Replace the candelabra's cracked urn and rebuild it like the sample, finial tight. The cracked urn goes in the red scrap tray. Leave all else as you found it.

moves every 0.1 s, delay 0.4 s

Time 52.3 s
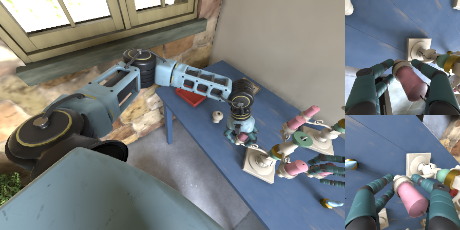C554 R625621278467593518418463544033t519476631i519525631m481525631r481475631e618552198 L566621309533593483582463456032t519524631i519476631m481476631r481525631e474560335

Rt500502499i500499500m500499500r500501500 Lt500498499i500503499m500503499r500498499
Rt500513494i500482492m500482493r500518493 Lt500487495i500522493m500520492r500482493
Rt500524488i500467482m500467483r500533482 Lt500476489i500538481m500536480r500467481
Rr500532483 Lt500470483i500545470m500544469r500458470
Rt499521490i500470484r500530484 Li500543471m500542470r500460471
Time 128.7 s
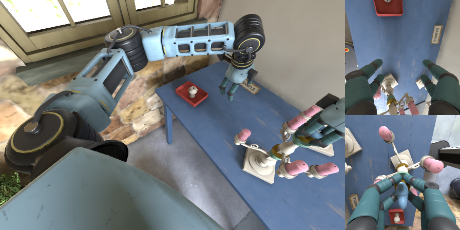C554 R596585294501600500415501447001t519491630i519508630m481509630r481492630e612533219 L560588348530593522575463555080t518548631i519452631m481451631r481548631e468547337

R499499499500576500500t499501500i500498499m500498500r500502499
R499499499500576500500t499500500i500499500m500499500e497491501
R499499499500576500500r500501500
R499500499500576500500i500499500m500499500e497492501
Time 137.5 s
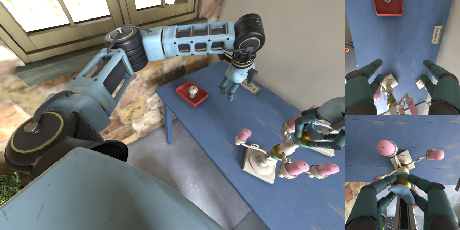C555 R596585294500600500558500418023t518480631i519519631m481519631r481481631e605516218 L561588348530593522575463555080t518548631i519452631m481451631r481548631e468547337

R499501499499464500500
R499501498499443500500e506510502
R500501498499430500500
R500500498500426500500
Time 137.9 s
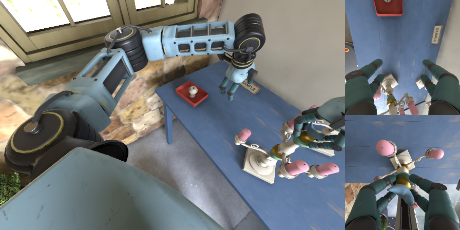C555 R596585294500600501558500418025t518480631i519521631m481521631r481479631e605516218 L560588348530593522575463555080t518548631i519452631m481451631r481548631e468547337

R500499499500425500500e506512501
R499499499500425500500
R499499499500424500500e504510501
R499500499500424500500
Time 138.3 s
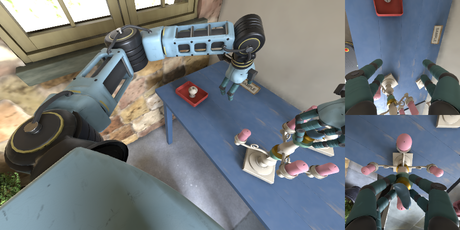C555 R596586294500600499594500467024t518480631i519520631m481521631r481480631e607519219 L560589348530593522575463555080t518548631i519452631m481451631r481548631e468548337

R499500499500424500500e504510501
R499499499500424500500
R499499499500424500500e503509502
R499499499500424500500
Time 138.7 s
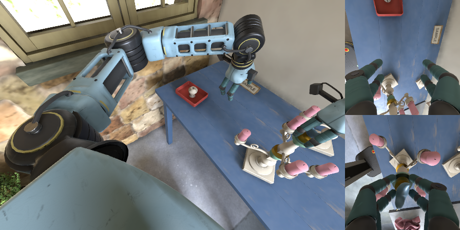C555 R596586294500600500592500540024t518480631i519520631m481521631r481480631e609522218 L560589348530593522575463555080t518548631i519452631m481451631r481548631e468548337

R499500499500424500500e502508502
R499500499500425500500
R500500499500425500500
R500499499500424500500e502508503
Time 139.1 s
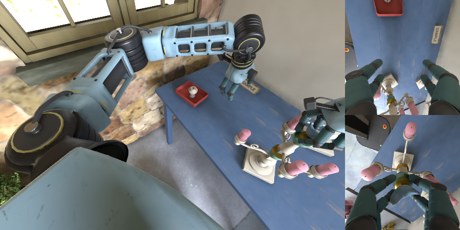C555 R596585293500600500529500596024t518480631i519520631m481521631r481480631e610526218 L560589348530593522575463555080t518548631i519452631m481451631r481548631e468547337

R500499500500424500500
R499499499500424499500
R499499499500424499500e501506503
R499499499500424499500
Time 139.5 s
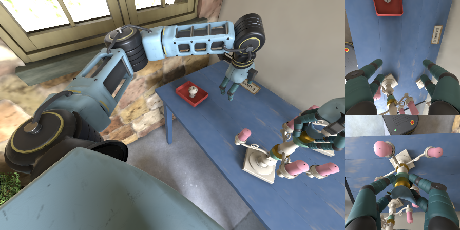C555 R596585294500600500438500578024t518480631i519520631m481521631r481480631e611528218 L560588348530593522575463555080t518548631i519452631m481451631r481548631e468547337

R499499499500424500500
R499500499500424500500e501506503
R499500499500424500500
R499499499500424499500t500509500i500490500m500490500r500510500
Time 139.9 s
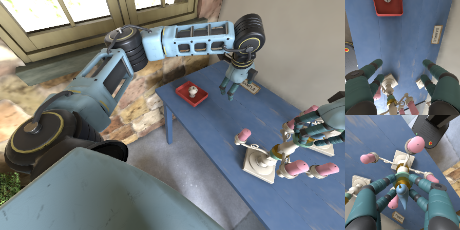C555 R596585294500600500400500503024t518480631i519520631m481521631r481480631e612531218 L560588348530593522575463555080t518548631i519452631m481451631r481548631e468547337

R499499499500424499500t500503500i500495499m500495499r500505499e501506502
R499499499500437500500t500503500i500497500m500497500r500503500
R499500499500460500500t500504500i500496500m500496500r500504500
Ri500497501m500497501
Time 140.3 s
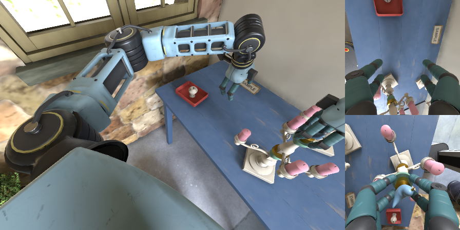C555 R596585294500600500433500426024t518480631i519520631m481520631r481480631e612533219 L560588348530593522575463555080t518548631i519452631m481451631r481548631e468547337

R499500499i500496500m500496500r500501500
Rt500502499i500496498m500496498r500505498
Rt500506497i500489495m500490495r500511495
R499499499500504500500t500509496i500485494m500486494r500516494
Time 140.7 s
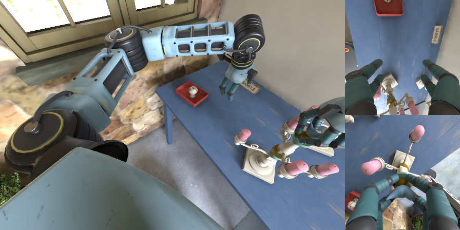C555 R596585294500600500489500401013t518486631i519515631m481515631r481485631e613535219 L560589348530593522575463555080t518548631i519452631m481451631r481548631e468547337

R499499499500524500500r500515494e499497500
R499499499500547500500t500507497i500488495m500488495
R499499499500565500500m500488495e498493501
R499499499500573500500t500508497i500488494m500487494r500514494
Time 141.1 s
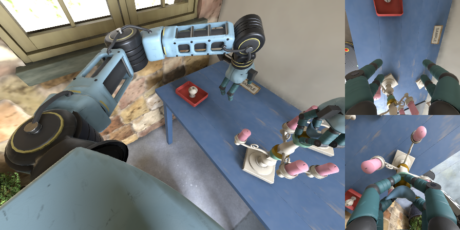C555 R596585294500600500494500400006t518489630i519511630m481511630r481488630e613535219 L560589348530593522575463555080t518548631i519452631m481451631r481548631e468547337

R499498499500576500500t500509496i500486493m500486493r500516493
R499499499500576500500t500510496i500484492m500484492r500517492e498494501
R499498499500576500500
R499498499500576500500i500485493m500485493r500515493e497491501
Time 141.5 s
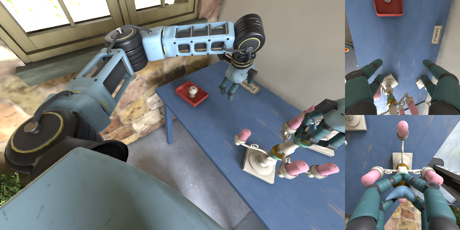C555 R596586293500600500446500416001t519491629i519508630m481509629r481491630e613534219 L560588347530593522575463555080t518548631i519452631m481451631r481548631e468547337

R500498499500576500500t499507497i500487494m500487494r500514494
R500498499500576500500t499506498i500488495m500488495r500512495
R499499499500576500500i500489495m500490495r500511495e497492501
R499499499500576500500t499505498i500490496m500491496r500510496
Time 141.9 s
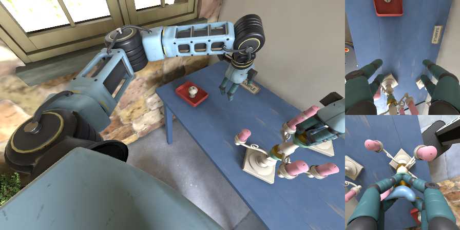C555 R595586293500600500401500487000t520493629i519508629m481508629r481492630e612532218 L560589347530593522575463555080t518548631i519452631m481451631r481548631e468547337

R499499499500576500500t499504499i500492497m500493497r500508497
R499499499500576500500t499502499i500494498m500494498r500506498e496491502
R499499499500576500500i500496498m500496498r500505498
R499499499500576500500t499501500i500497499m500497499r500503499
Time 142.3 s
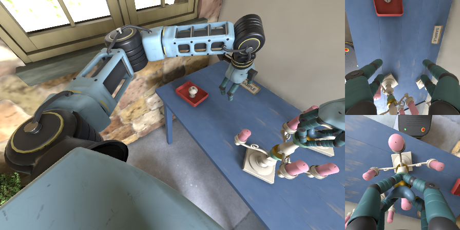C555 R596586294500600500425500567000t519493630i519508630m481508630r481492630e611530218 L560589347530593522575463555080t518548631i519452631m481451631r481548631e468547337

R499499499500576500500i500498500m500498500r500502499e496492501
R499499499500576500500t500501500
R499500499500576500500t500501500i500499500m500498500r500501500e495490501
R499500499500576500500
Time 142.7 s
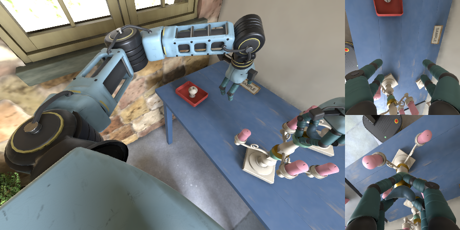C555 R596586294500600500502500600001t519492630i519509630m481509630r481491631e610527218 L560589348530593522575463555080t518548631i519452631m481451631r481548631e468547337

R499500499500576500500t499500500m500499500
R499500499500576499500i500501500r500500499e494489502
R499500499500576499500r500499500
R499500499500576499500i500501500m500499499
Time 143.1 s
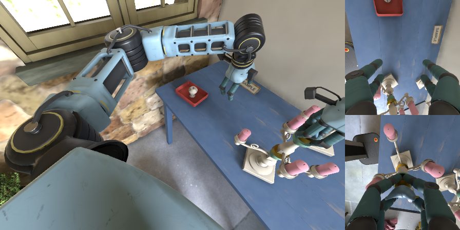C555 R596585294500600500570500571002t519491631i519509631m481510631r481491631e609524218 L560588348530593522575463555080t518548631i519452631m481451631r481548631e468547337

R499500499501577500500m500499500r500500501e493488502
R499500499501573500500t500499500m500501500r500499500
R499500499500553500500t500497500i500504500m500503500r500496500
R499500499500530500500t500495500i500506501m500505500r500493501
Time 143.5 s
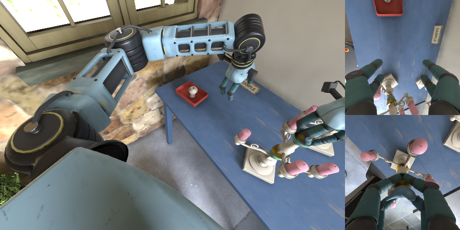C555 R596585294500600500599500483003t519490631i519509630m481511631r481491630e608520218 L560588348530593522575463555080t518548631i519452631m481451631r481548631e468547337

Rt500489500i500513501m500510500r500486501
Rt500491500i500515502m500508500r500484502
Rt500495500i500517502m500505500r500482502
Ri500510501m500501500r500491501
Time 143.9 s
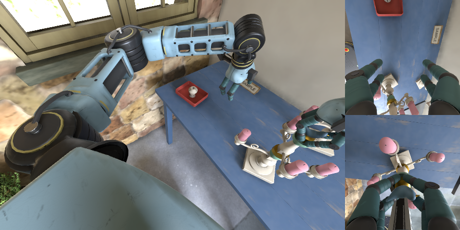C555 R596586294500600500562500421005t519488631i519509630m481513631r481492630e606517218 L560588348530593522575463555080t518548631i519452631m481451631r481548631e468547337

R500499499500487500500t500501500i500501500r500499500
R500499499500463500500i500497500r500503500e503506502
R500499500500441500500i500496500r500504500
R500499500500428500500
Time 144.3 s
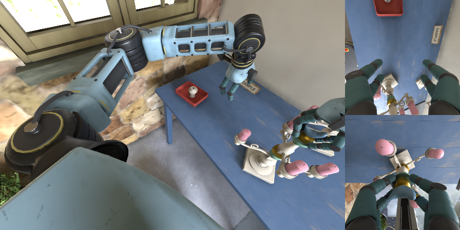C555 R596586294500600500557500418028t519479631i519523631m481521631r481477631e605516218 L560588347530593522575463555080t518548631i519452631m481451631r481548631e468547337

R499499499500424500500e506512501
R499499499500423500500
R499499499500423500500
R499499499500422500500e505511501
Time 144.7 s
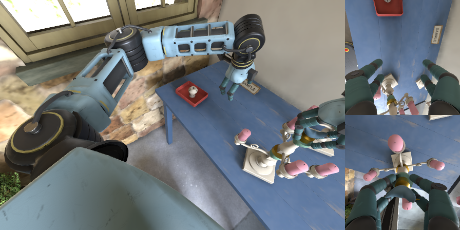C555 R596586294500600500586500448025t519480631i519521631m481520631r481479631e606518218 L560588348530593522575463555080t518548631i519452631m481451631r481548631e468547337

R500499499500422500500
R499500499500422500500e503508501
R499500499500423500500
R499500499500423500500
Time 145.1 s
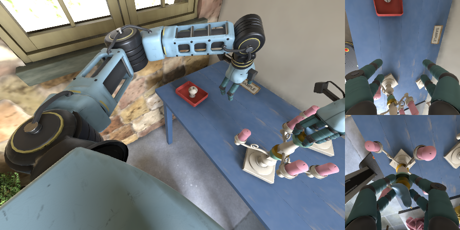C555 R596585294500600500595500532025t519480631i519521631m481520631r481480631e608522218 L560588348530593522575463555080t518548631i519452631m481451631r481548631e468547337

R499499499500422500500t500505500i500495500m500494500r500505500e503509502
R499499499500422500500
R499499499500435500500t500505500i500495500m500494500r500505500
R499500499500459500500t500505500i500495500m500494500r500505500
